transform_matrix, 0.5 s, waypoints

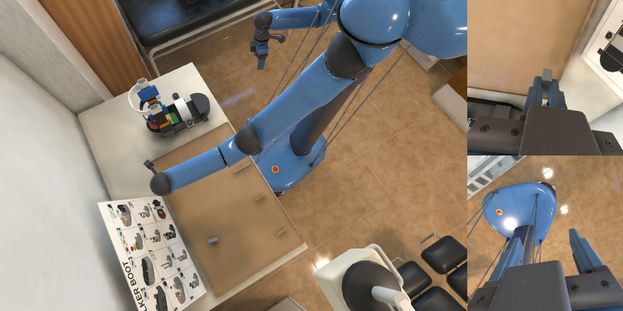R 165 -216 103, 0 0 -100, 0 -100 0, 72. L 649 277 74, 12 -32 -94, 94 34 1, 13. Base. Camera 421 591 1121, -5 -34 -94, -98 18 -1
right matrix: 1.000 -0.002 0.000 0.165 -0.002 -1.000 0.002 -0.216 0.000 -0.002 -1.000 0.103; gripper: 0.072
left matrix: -0.321 0.939 0.124 0.649 0.884 0.344 -0.317 0.277 -0.341 0.007 -0.940 0.074; gripper: 0.013
base: 0.000 0.000 0.000

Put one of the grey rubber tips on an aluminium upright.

right matrix: 1.000 -0.001 -0.001 0.165 -0.001 -1.000 0.001 -0.216 -0.001 -0.001 -1.000 0.103
left matrix: 0.184 0.977 0.105 0.667 0.951 -0.150 -0.272 0.249 -0.250 0.150 -0.957 0.122; gripper: 0.000
